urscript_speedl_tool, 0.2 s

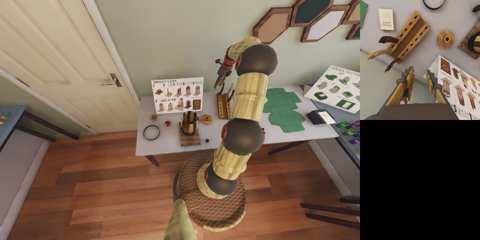R 301 700 722, -7 100 7, -76 -1 -65, 34. Base. Camera 945, 0 87 49, 100 0 0

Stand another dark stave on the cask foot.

speedl(in_tool([-0.034, -0.256, 0.012, 0.15, -0.03, 1.51]), a=5)
rq_move(189)
set_base([0.000, 0.000, 0.00])
